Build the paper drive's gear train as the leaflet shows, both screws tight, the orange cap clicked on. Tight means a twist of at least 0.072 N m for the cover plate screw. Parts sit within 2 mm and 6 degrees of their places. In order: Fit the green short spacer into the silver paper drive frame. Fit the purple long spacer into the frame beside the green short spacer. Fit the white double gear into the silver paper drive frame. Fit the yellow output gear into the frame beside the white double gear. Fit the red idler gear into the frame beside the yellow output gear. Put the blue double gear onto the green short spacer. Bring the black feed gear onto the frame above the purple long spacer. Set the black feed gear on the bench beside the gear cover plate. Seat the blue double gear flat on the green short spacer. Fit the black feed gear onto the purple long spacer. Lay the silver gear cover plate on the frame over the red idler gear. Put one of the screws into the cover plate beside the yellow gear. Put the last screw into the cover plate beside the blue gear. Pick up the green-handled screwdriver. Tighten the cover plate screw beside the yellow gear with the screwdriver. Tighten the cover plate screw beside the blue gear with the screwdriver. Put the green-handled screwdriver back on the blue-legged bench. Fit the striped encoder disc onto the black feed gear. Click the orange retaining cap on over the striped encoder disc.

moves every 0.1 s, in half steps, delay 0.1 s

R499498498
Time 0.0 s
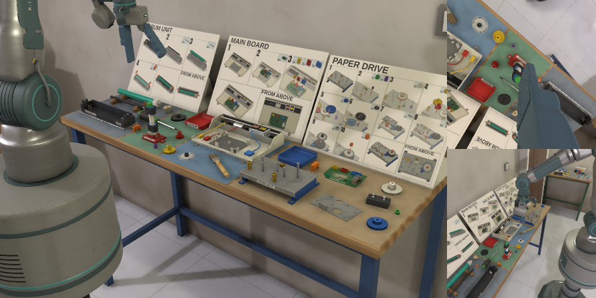C527 R425608610500600499405500532090e392497534

E510500
E535500
E569500
E597499
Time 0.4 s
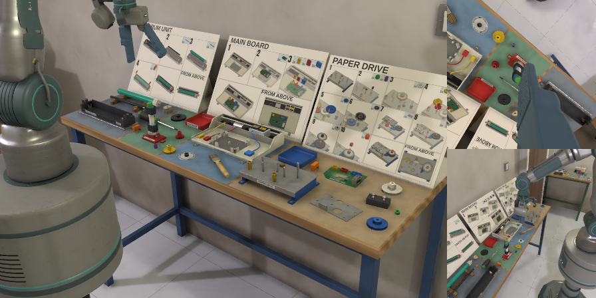C527 R425608610500600499405500532090e392497534

E611499
E604499
E578500
hold
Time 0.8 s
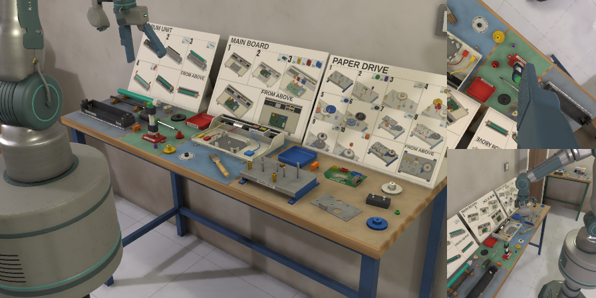C527 R425608610500600499405500532090e392497534

hold
hold
hold
hold
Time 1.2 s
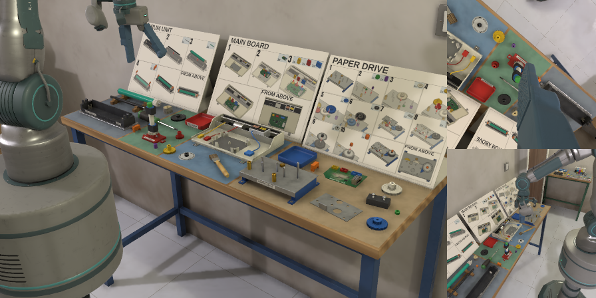C527 R425608610500600499405500532090e392497534

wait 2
B500497500
B499489500
B497476500
B495462500
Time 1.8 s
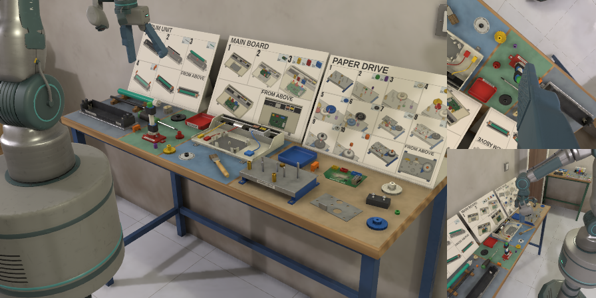C527 R427608609500600499405500532090e394497533

B494451500
B493444500
R499498498 B493440500
B493439499
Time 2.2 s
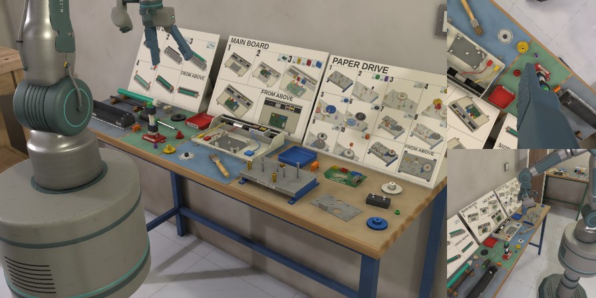C527 R448608599500600499405500532090e412497524

B493442499
B494449500
B495458500
B496469500
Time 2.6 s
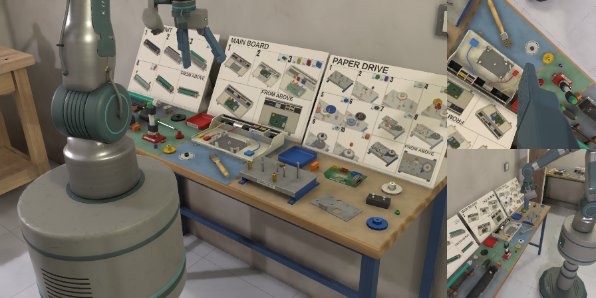C527 R470608588499600499405500532090e434497514

B498483500
hold
hold
hold
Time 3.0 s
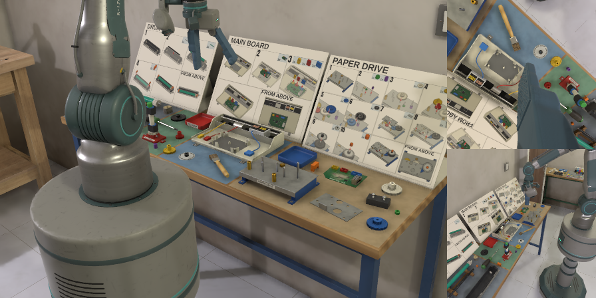C527 R476608585499600499405500532090e442497510

hold
hold
hold
hold
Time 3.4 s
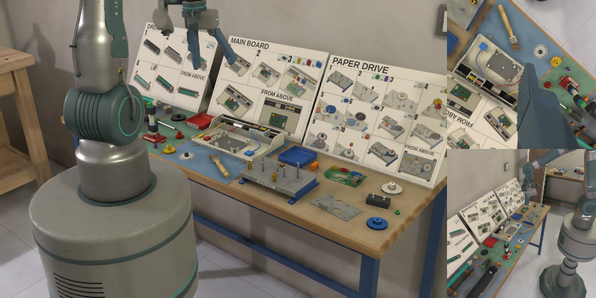C527 R475608586500600499405500532090e442497510

hold
R499506498e501510504
R499522498e501526504
R499538498e501540504
R499546498e502544506
R499546496e502544506
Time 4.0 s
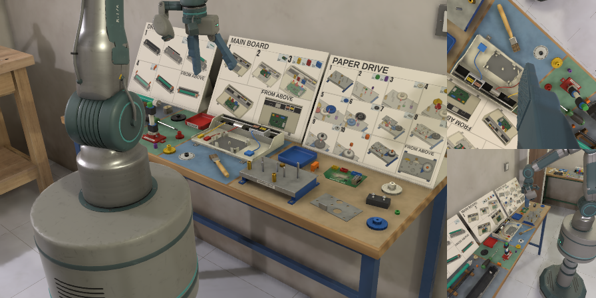C527 R475613586500600499405500532090e442502510

R499540496e501542502
R499526498e499538498
hold
hold
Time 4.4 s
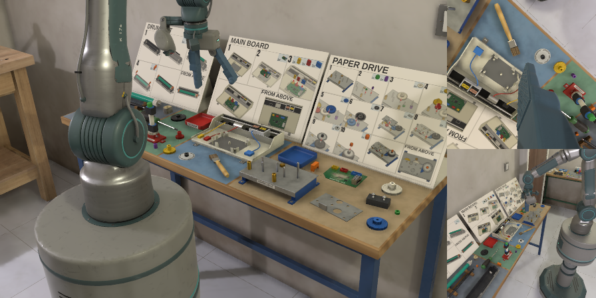C527 R475622585500600499405500532090e442511510

hold
hold
hold
E496498
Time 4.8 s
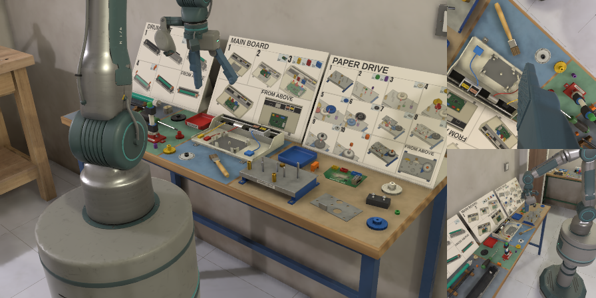C527 R475622586500600499405500532090e442511510

E476489
E448476
E422464
E415461
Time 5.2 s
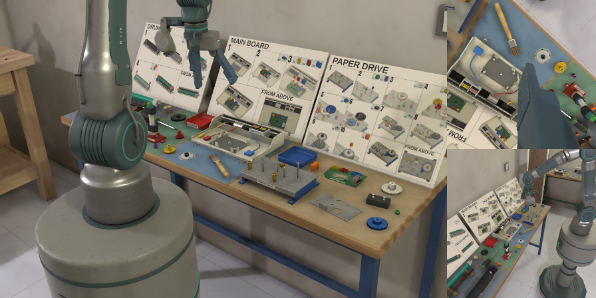C527 R475622585500600499405500532090e442511510

E430468
hold
hold
hold
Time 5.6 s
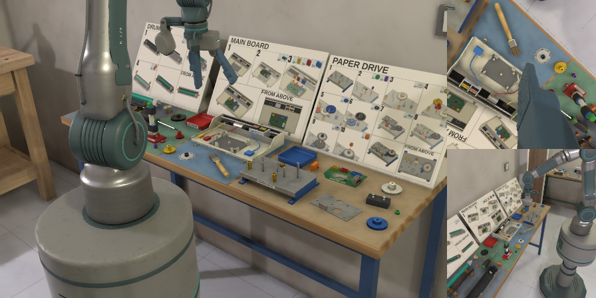C527 R475622585500600499405500532090e442511510

hold
hold
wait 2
R516508486500504500486
R535520471500508500480
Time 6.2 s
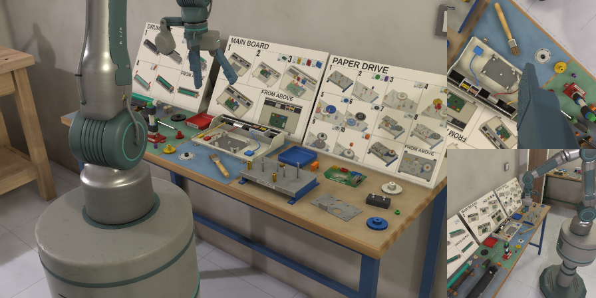C527 R475622585500600499405500532090e442511510

R555532457500512500500
R568538449502516499500
R576544444502518499500
R577544442499518498500
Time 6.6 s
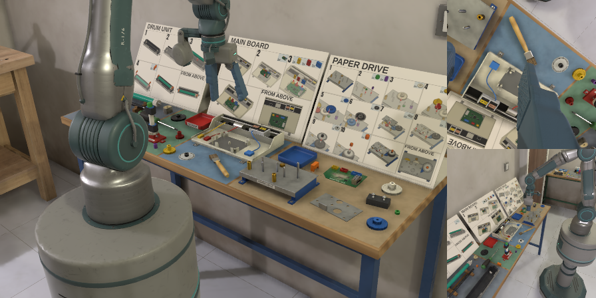C527 R486629577499600499409499541070e446512510

R577544443499518498500
R576544442501518497500
R576544440501518497500
R576544441499518498500
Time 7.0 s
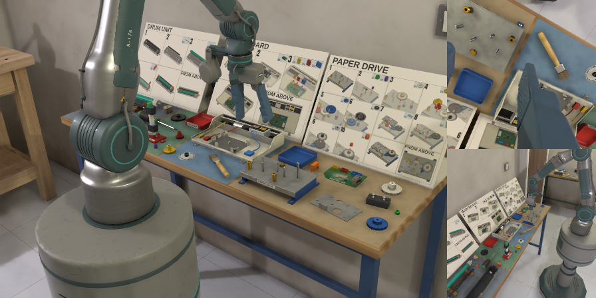C527 R505640564499600500416499554070e454514511

R573544444498518497500
R569540448499516496500
R552530460500512497500
R534518472499508498500
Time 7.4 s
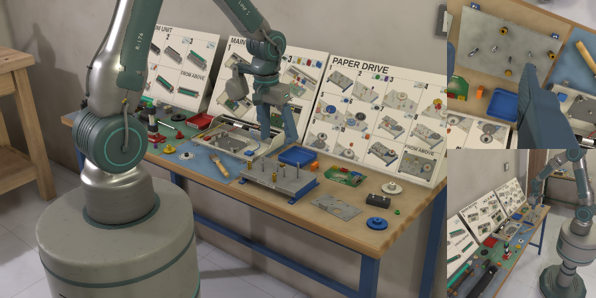C527 R520650552499600500423499564070e465517512

R517508486499504498500
R506502495
R500500497
R500498497
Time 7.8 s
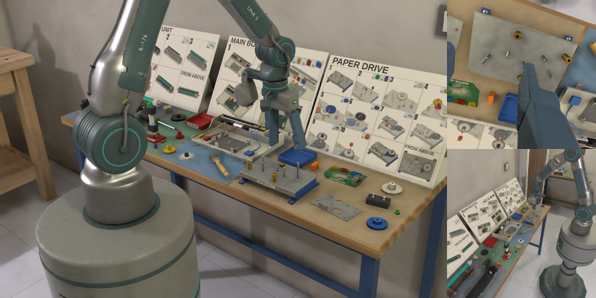C527 R524652550499600500425499566070e470519512

hold
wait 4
R496496498
R495496497
hold
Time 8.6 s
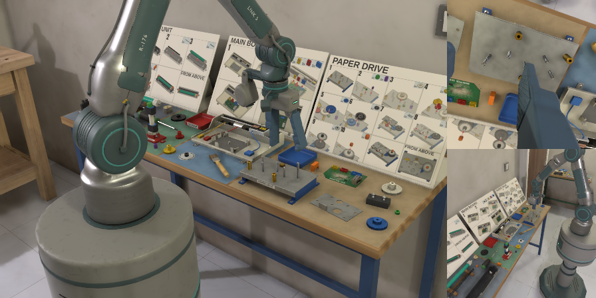C527 R524652549500600500425500566070e470519512

hold
hold
R511502491497514505485
R527506482494526511465
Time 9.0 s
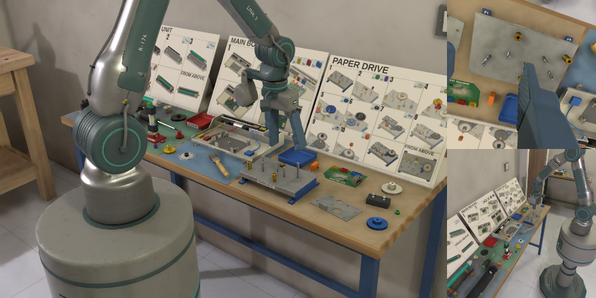C527 R524652549500600500425500566070e469519512

R546512473491538517500
R554516466488546522500
R558518462487552526500
R559518464490554527500
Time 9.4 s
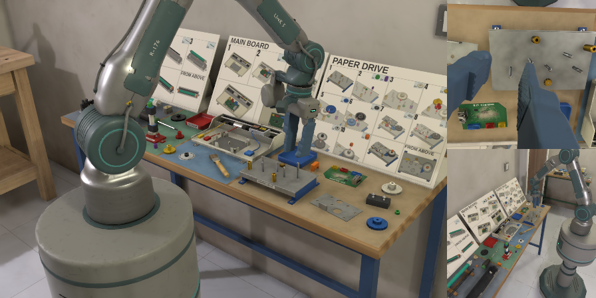C527 R533654544486599495446497584035e481525514

R559518465495552527500
R558516467498552527500
R559516467501552527500
R559516468505552527500
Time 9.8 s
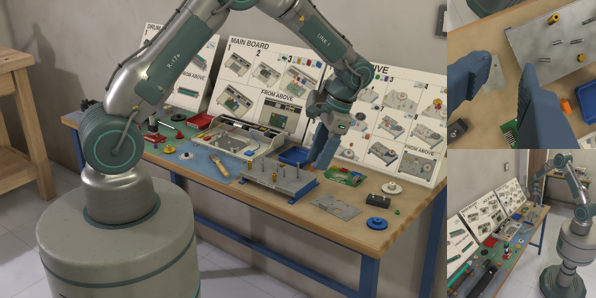C527 R547659537464593500485494599035e500538511

R559516469508552527500
R562516469510552526500
R563516471513552525500
R564516471515554524500
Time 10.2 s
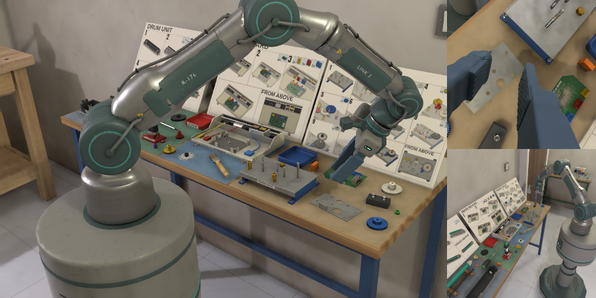C527 R562663529449582526531490594035e516554502

R562514471519554521500
R564514472520554518500
R567514472522554516500
R568514473524552516500
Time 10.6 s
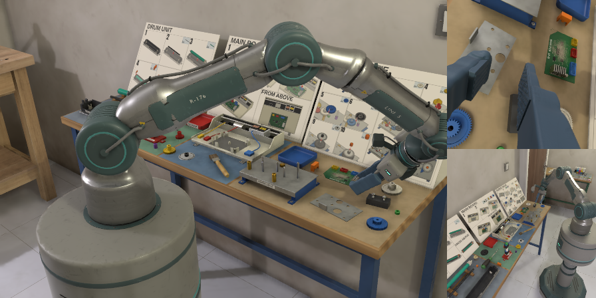C527 R577667523453568556568487572035e526570489

R568510473527552512500
R562508474526550509500
R549508478520540505500
R536508486514528502500
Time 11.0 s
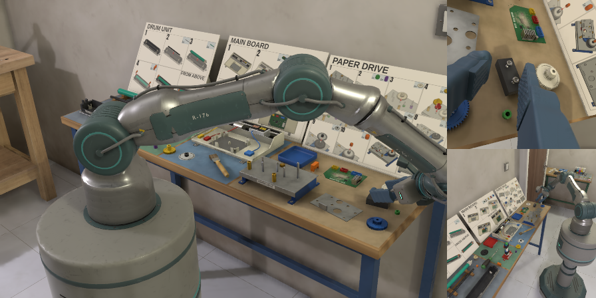C527 R592669517474552581590484540035e530583476

R519504495507514501500
R504500498
hold
hold
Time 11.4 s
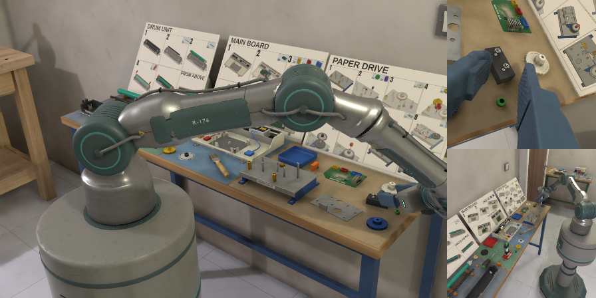C527 R596671516481548586594483531035e530587472

hold
hold
R500514497500502500484
R502530497501502498480
R501534496501500498500
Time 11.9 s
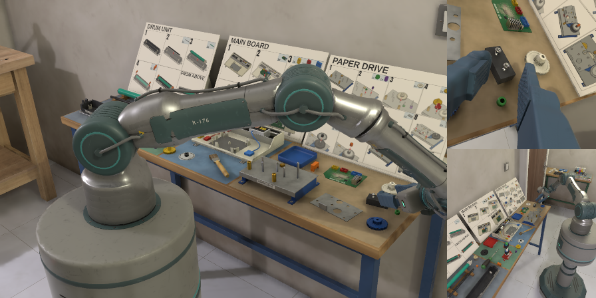C527 R596672516481548586594483530035e530587472

R500526497
R497520498
R494518498
R494514498
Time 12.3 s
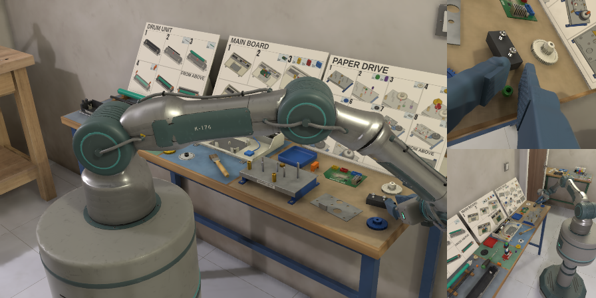C527 R596679515481547586594482530015e532593472

R494508498
hold
R497506498498500499495
hold
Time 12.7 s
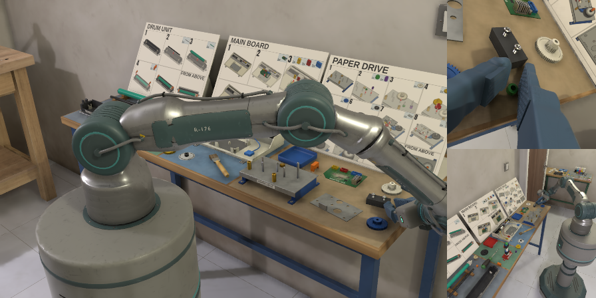C527 R596680515481547586594482530014e532595472

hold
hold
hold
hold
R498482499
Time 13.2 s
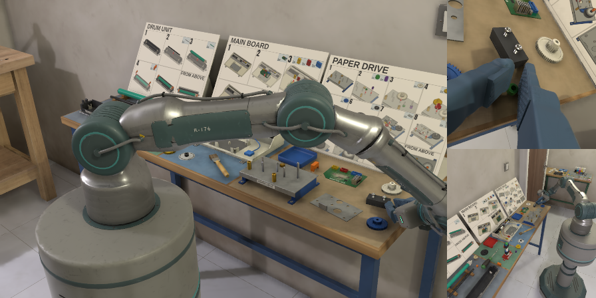C527 R596681515481547586594482530011e532595472

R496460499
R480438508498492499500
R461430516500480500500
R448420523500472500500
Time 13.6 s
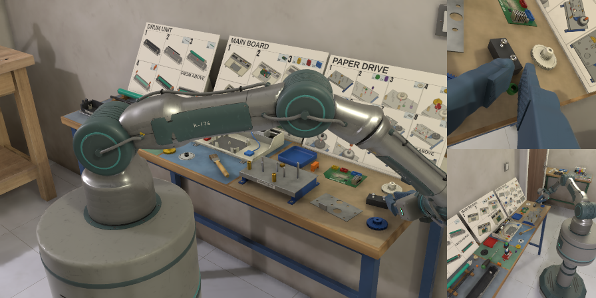C527 R594674516480548585593482532011e530588472

R437418529500466500500
R426428533500460500500
R417446537500454500500
R407470541500450500500
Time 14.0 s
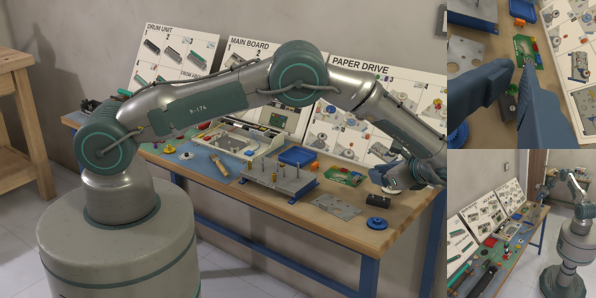C527 R582658522460548578582482554011e528575479

R399488544501444502500
R395496546501442502500
R395498545500442500500
R396498545500440500500
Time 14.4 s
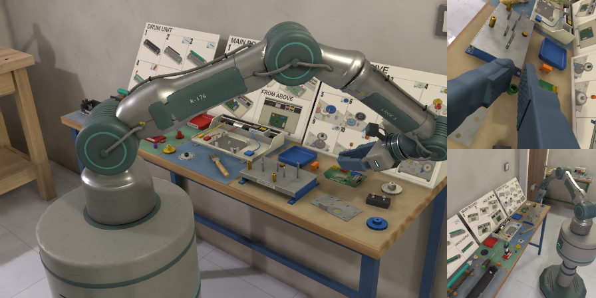C527 R561654532433548557556482581011e526570492

R398498543500440502500
R399500543500442502500
R402500542500444500500
R413514537502450500500
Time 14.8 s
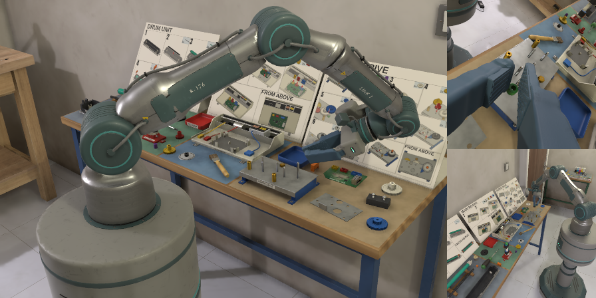C527 R540654542415548523516482597011e521565509

R432530530502458501500
R460538515500476500500
R485538504
R495524497500500500500
